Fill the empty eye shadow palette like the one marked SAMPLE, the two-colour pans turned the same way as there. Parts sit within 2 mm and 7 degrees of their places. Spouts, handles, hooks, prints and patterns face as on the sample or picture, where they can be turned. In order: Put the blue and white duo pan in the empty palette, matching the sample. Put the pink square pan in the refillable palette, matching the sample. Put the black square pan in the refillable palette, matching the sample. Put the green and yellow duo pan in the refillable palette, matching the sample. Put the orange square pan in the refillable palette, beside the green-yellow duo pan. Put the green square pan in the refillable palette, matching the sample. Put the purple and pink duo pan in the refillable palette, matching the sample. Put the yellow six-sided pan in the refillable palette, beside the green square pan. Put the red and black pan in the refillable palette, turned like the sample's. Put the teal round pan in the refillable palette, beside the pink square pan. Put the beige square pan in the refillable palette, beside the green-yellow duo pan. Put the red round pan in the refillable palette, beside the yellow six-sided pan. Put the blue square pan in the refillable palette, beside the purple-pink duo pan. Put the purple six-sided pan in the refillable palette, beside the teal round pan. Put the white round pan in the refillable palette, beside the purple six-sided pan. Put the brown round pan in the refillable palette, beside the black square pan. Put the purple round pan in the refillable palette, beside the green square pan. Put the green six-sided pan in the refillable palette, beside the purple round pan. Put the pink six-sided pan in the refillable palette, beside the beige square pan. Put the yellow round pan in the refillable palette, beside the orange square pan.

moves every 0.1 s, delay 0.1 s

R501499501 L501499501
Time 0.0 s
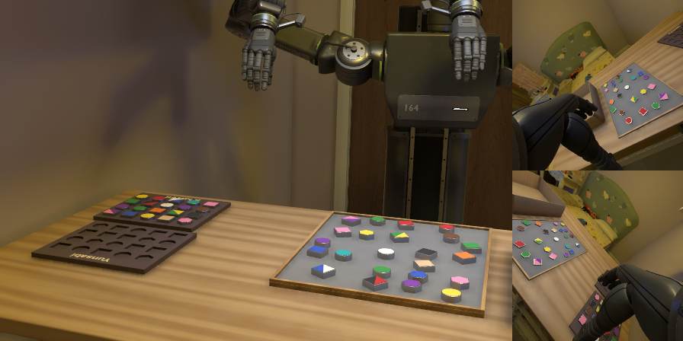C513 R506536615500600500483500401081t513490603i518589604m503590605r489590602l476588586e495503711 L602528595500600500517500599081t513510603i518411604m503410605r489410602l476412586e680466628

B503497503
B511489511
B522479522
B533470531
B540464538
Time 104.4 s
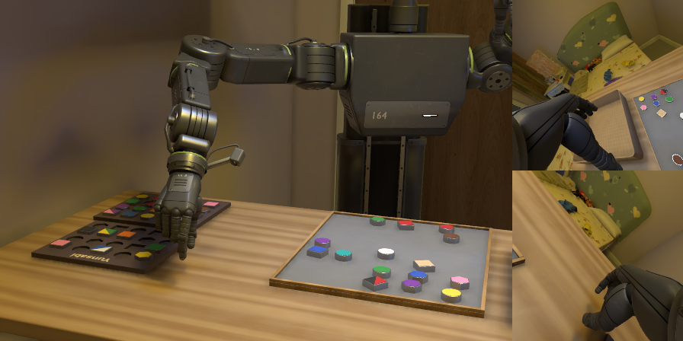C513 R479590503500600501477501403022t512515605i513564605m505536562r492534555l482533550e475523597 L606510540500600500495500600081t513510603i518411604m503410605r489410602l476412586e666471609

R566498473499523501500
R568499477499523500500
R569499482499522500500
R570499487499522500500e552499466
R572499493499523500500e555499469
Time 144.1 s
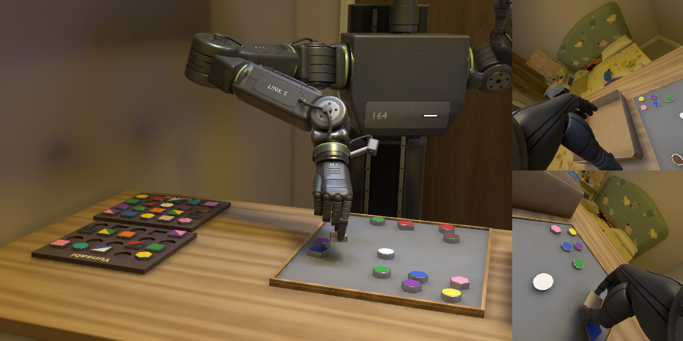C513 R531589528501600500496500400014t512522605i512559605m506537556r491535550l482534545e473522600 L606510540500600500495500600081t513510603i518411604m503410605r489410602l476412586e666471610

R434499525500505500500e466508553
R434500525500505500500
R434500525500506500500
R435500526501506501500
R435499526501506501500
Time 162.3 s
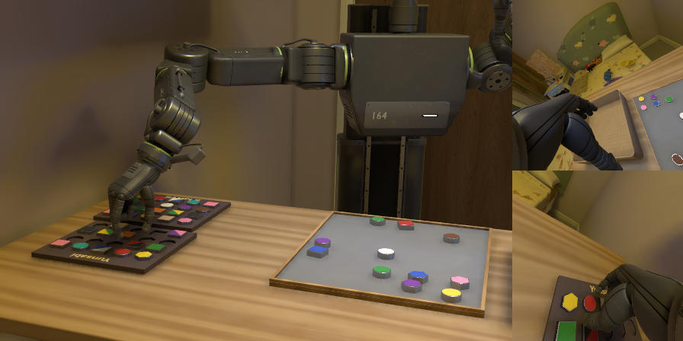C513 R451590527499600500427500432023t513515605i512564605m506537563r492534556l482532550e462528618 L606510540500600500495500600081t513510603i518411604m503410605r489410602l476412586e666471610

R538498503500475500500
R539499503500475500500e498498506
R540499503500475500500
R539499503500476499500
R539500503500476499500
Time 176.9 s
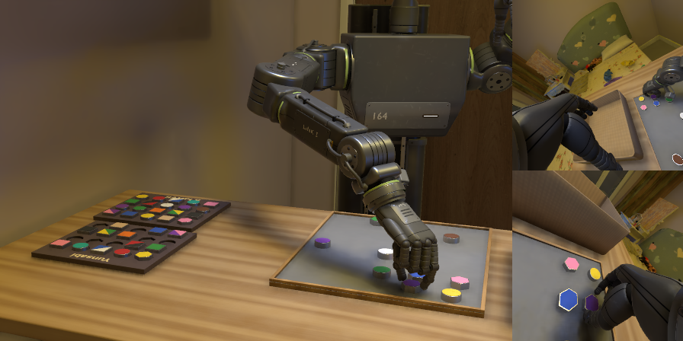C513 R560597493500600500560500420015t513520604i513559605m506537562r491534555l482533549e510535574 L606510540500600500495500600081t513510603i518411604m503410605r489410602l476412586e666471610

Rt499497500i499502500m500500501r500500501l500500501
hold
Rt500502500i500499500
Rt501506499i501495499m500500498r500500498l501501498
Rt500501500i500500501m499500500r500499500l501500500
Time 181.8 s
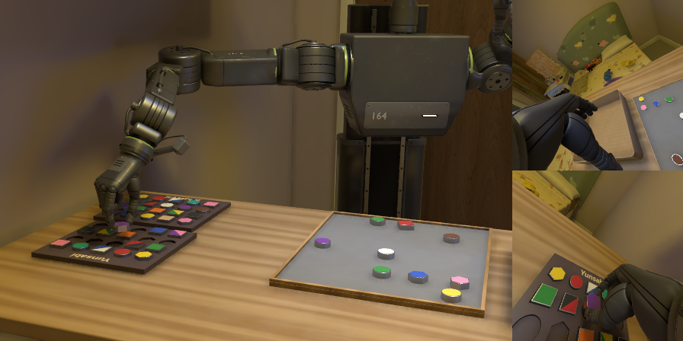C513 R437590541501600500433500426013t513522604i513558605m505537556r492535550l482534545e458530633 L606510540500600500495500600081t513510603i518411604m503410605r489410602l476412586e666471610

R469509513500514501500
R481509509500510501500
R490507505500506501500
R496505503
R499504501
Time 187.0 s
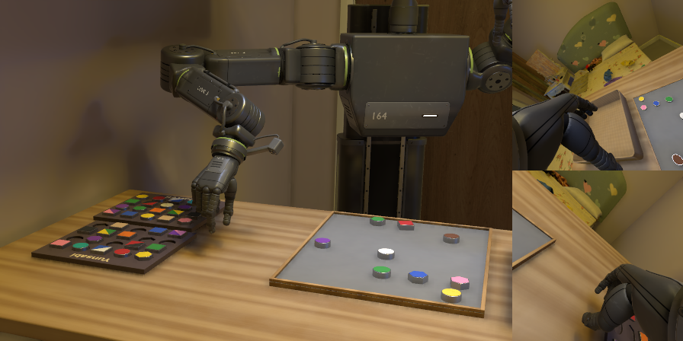C513 R491590536500600500456500410022t513515604i513564606m505536562r491534555l482533549e462528620 L606510540500600500495500600081t513510603i518411604m503410605r489410602l476412586e666471610

R576499492500486500500e520494457
R576499492500486499500e523495456
R576499492500486499500e526495456
R577499493500486499500e530496455
R577499493500486500500e534496455
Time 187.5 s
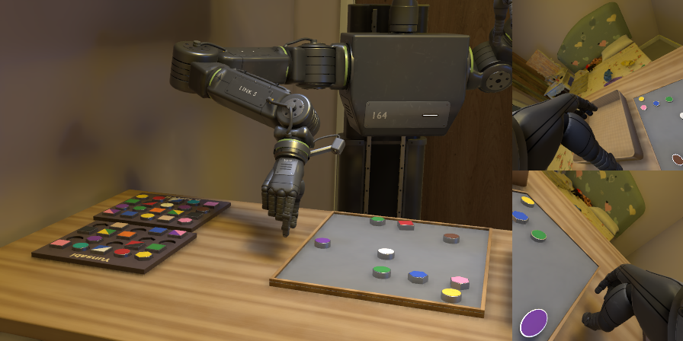C513 R522590532500600500474500403022t513515604i513564606m505536562r491534555l482533549e471526602 L606510540500600500495500600081t513510603i518411604m503410605r489410602l476412586e666470610

R575500493500486500500e540497455
R573502492500486500500e540499459
R565504493500487499500e540502464
R555508494499487499500e535504471
R542510497499489499500
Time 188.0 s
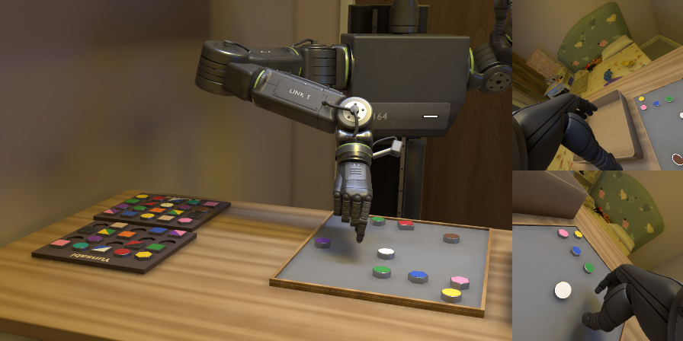C513 R550591529499600501493501400022t513515604i513564606m505536562r491534555l482533549e486526586 L606510540500600500495500600081t513510603i518411604m503410605r489410602l476412586e666470610

R529510498499492499500
R516508500500495500500
R508506500
hold
hold
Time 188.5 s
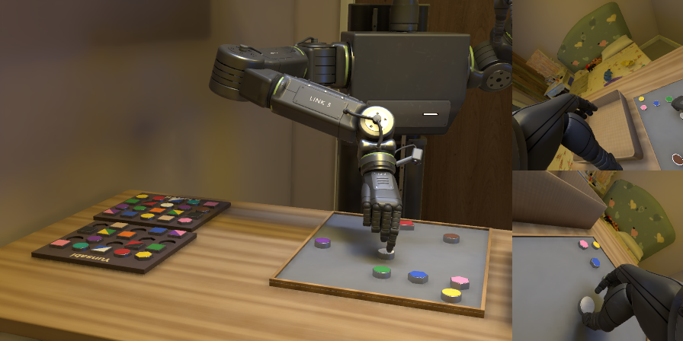C513 R557594528500600500501500400022t513515604i513564606m505536562r491534555l482533549e491527582 L606510540500600500495500600081t513510603i518411604m503410605r489410602l476412586e666470610

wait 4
R499500501
hold
hold
hold
R500503502
R500507502t500502500i500497500l501499501
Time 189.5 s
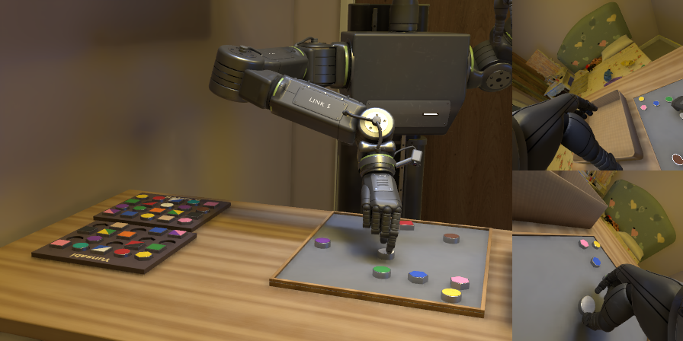C513 R557595528500600500501500400022t513515604i513564606m505536562r491534555l482533549e491528583 L606510540500600500495500600081t513510603i518411604m503410605r489410602l476412586e666470610

R500509502t500505499i500495499l501499500
R501508501t500502500i500498500l500500501
R501505501
hold
hold
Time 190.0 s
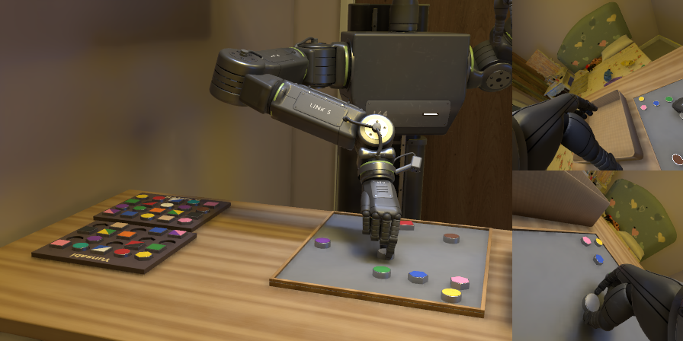C513 R557598528500600500501500400019t513518604i513561605m505536562r491534555l482533550e491529582 L606510540500600500495500600081t513510603i518411604m503410605r489410602l476412586e666470610

Rt500502500i500497500
Rt500504500i500494500
Rt500504500
Rt499500500i500498500
Rt500505499i501495499l501500499
Rt500506499i501493498m500500498r500500498l501500498
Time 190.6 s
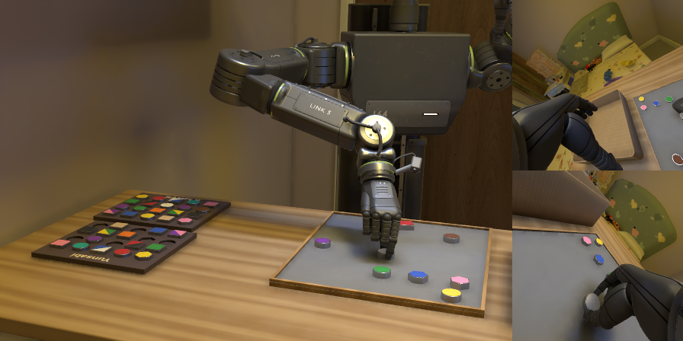C513 R557598528500600500501500400016t512519605i513558606m505536562r491534555l482533550e491529582 L606510540500600500495500600081t513510603i518411604m503410605r489410602l476412586e666470610

Rt501508498i501492498m500500497
Rr500500498l500500498
Rt501507499m500500497r500500498l500500498
Rr500500498
hold
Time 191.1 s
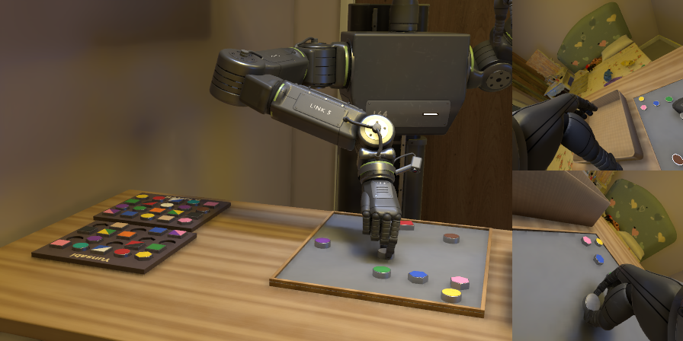C513 R557598528500600500501500400015t513519604i513557605m506536558r491534552l482533547e491529582 L606510540500600500495500600081t513510603i518411604m503410605r489410602l476412586e666470610

Rm500501498r500501498l500501498
hold
R500496501
R500491501
R497485501
R492482502500499500500
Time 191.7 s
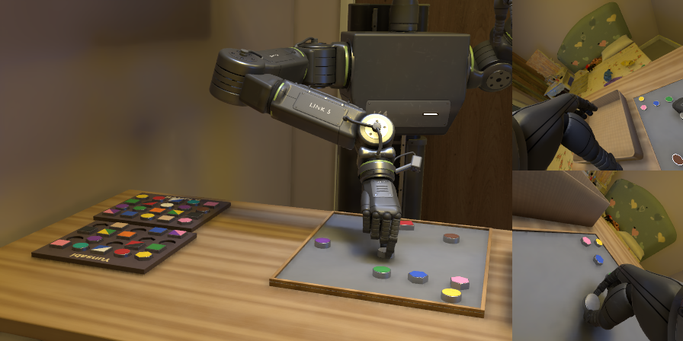C513 R557596528500600500501500400015t513519605i513557605m506537556r492535550l482534545e491528583 L606510540500600500495500600081t513510603i518411604m503410605r489410602l476412586e666470610

R481481503
R469483504500498500500
R456486505e468492527
R444492506500498500500e460495537
R436496507500498500500e460497542
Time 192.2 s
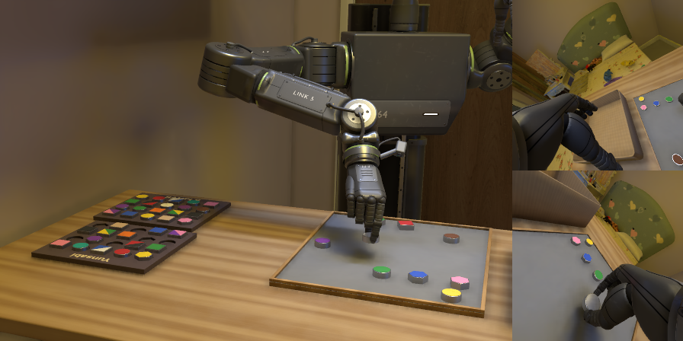C513 R546590529500600500503500400015t513519605i513557605m506537556r492535550l482534545e480525591 L606510540500600500495500600081t513510603i518411604m503410605r489410602l476412586e666470610

R432499508500497500500
R431499508
R431499508500498500500
R430499508500498500500
R430499508500498500500e478504544
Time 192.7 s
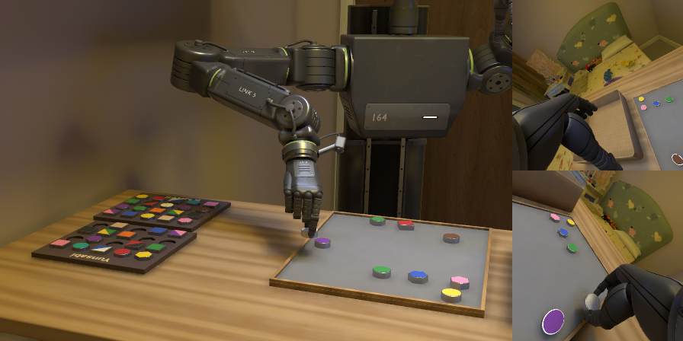C513 R519590532500600500506500400015t513519605i513557605m506537556r492535550l482534545e466527611 L606510540500600500495500600081t513510603i518411604m503410605r489410602l476412586e666471610

R431499508500498501500
R431499507500498501500
R431500507500498501500
R431500508500497500500
R431499508
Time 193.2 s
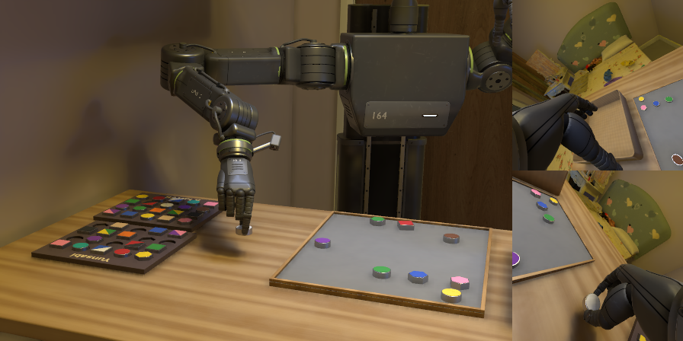C513 R490590535500600500509500400015t513519605i513557605m506537556r492535550l482534545e459529627 L606510540500600500495500600081t513510603i518411604m503410605r489410602l476412586e666471610

R431499508500497501500
R431498508
R431499507500498501500
R432499508500498500500t501507499i500494499
R435499507500497500500
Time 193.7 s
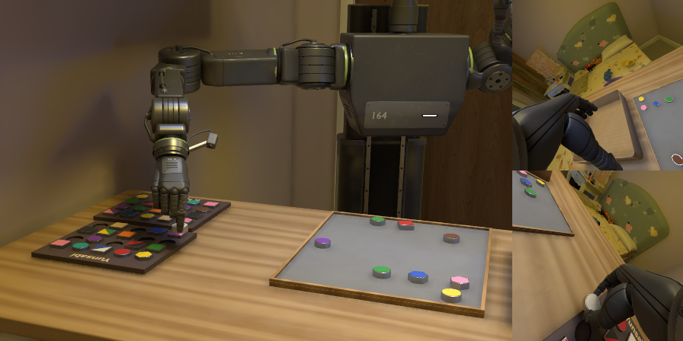C513 R462590538500600501512501401015t513520605i513557605m506537556r492535550l482534545e458530633 L606510540500600500495500600081t513510603i518411604m503410605r489410602l476412586e666471610

R441500507
R450505506499497501500
R463507504
R475509503
R486508502
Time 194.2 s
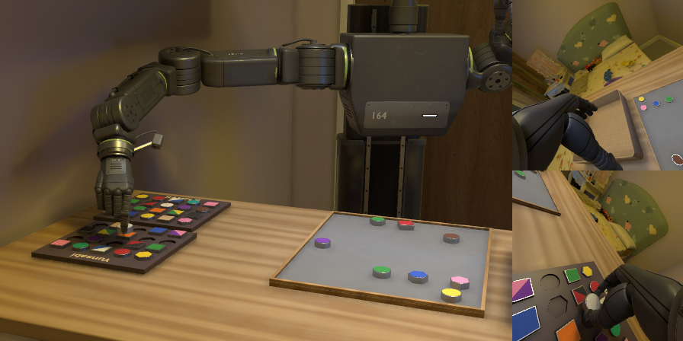C513 R440592540501600500516500401015t513520605i512558606m506537556r492535550l482534545e459531630 L606510540500600500495500600081t513510603i518411604m503410605r489410602l476412586e666471610

R493507502
R498505501
hold
hold
hold
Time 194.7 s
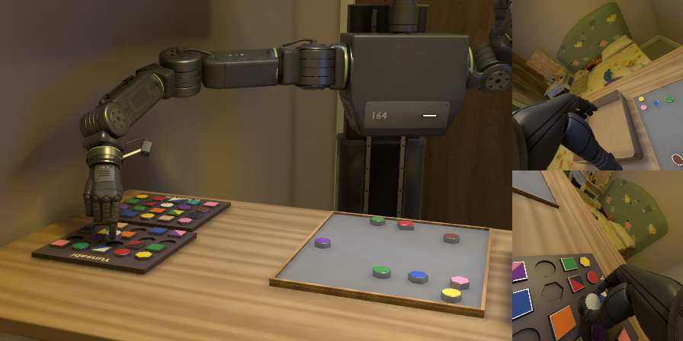C513 R437594540500600500516500401015t513520605i512558606m506537556r492535550l482534545e459531629 L606510540500600500495500600081t513510603i518411604m503410605r489410602l476412586e666471610

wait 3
R502499501
hold
hold
R502498502
hold
hold
Rt499507498
